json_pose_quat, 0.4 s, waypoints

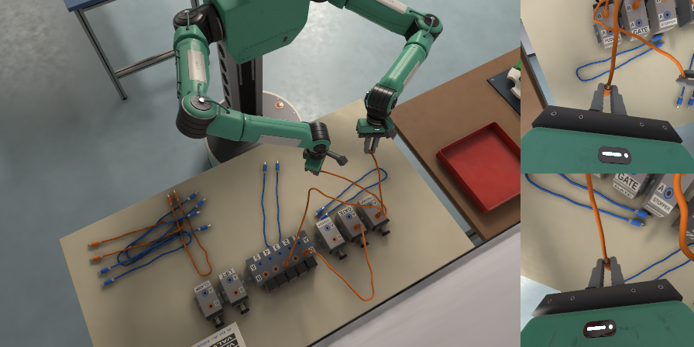R 615 -55 135, 10 8 -99, 62 -78 0, 13. L 647 132 174, 31 -15 -94, -43 -90 0, 13. Base. Camera 1055 -503 1389, -38 19 -91, 46 89 -1
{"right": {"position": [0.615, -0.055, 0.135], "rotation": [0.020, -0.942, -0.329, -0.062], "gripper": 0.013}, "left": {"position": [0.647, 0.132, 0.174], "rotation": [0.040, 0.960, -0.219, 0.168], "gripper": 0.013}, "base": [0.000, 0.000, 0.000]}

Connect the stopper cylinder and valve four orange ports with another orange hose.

{"right": {"position": [0.658, -0.184, 0.145], "rotation": [0.067, -0.929, -0.225, -0.288], "gripper": 0.000}, "left": {"position": [0.695, 0.030, 0.152], "rotation": [0.080, 0.915, -0.218, 0.329], "gripper": 0.000}}
